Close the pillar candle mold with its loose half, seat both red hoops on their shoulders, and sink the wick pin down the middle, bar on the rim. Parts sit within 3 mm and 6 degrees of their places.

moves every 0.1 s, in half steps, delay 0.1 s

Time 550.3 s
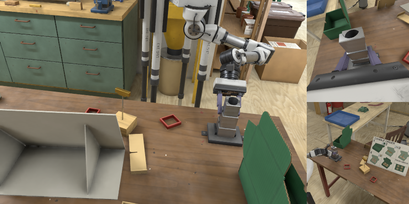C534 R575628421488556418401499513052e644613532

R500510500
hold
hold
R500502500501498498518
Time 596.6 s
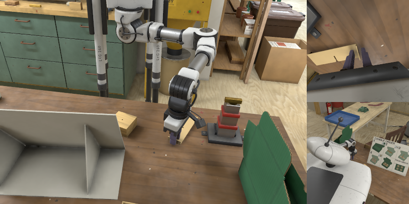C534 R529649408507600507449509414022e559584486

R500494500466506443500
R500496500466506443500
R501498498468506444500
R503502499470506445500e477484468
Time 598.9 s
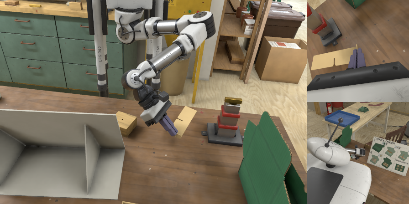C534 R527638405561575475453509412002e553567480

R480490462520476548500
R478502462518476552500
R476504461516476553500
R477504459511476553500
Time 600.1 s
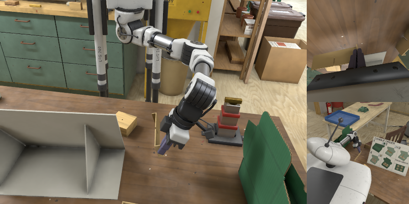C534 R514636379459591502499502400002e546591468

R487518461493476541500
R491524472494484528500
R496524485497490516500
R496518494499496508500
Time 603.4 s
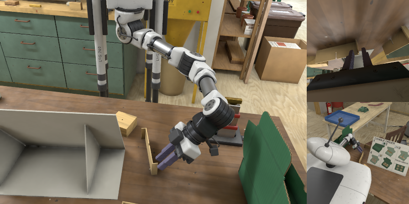C534 R513639372437577491514499401024e546601468

R499408550504500477540
R501414575506500468539
R503430591507502459500
R503450596508502458500e534438557
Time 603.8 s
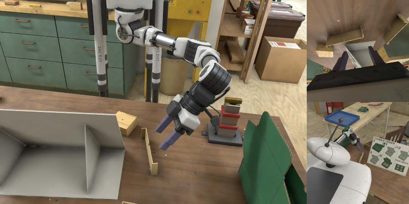C534 R513620381449585492514499401064e551589474

R503474591507500459500
R503490580506500463500
R503500556505500474500
R501500531504500486500
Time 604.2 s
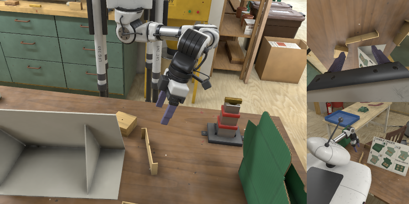C534 R514613399474597495514499401080e558577485

R501502512
hold
hold
hold
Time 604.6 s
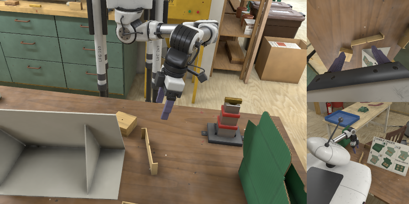C534 R514613403480598496514499401080e559575487

hold
hold
hold
hold
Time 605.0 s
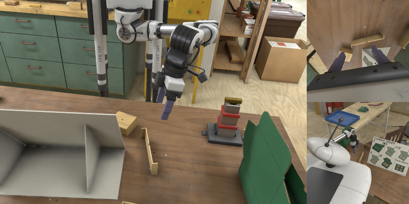C534 R514613403480598497514499401080e558575487

hold
hold
hold
hold
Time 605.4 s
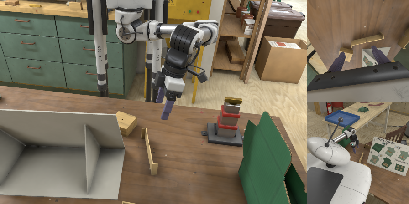C534 R514613403480598497514499401080e558575487

done
